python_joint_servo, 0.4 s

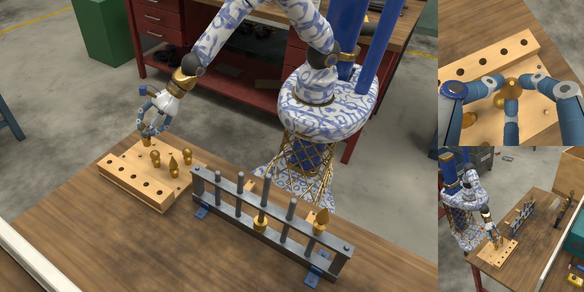R joints 41 33 7 103 -14 0 127, 589 -360 148, 60 -36 -72, -75 -57 -34, 21, tips 0 -17 146, 15 10 145, -17 10 144. Torso joints 485. Base. Camera 1081 213 777, -61 -38 -69, -53 85 0
arm.servo_j([0.719, 0.580, 0.128, 1.797, -0.236, -0.001, 2.216])
arm.gripper.move(0.021)
arm.move_thumb(0.000, -0.017, 0.146)
arm.move_index(0.015, 0.010, 0.145)
arm.move_middle(-0.017, 0.010, 0.144)
torso.move(0.485)
base.move(0.000, 0.000, 0.000)

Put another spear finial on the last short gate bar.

arm.servo_j([0.794, 0.437, 0.337, 1.918, -0.246, 0.052, 2.138])
arm.gripper.move(0.006)
arm.move_thumb(0.000, 0.000, 0.137)
arm.move_index(-0.003, -0.006, 0.133)
arm.move_middle(-0.002, 0.001, 0.135)
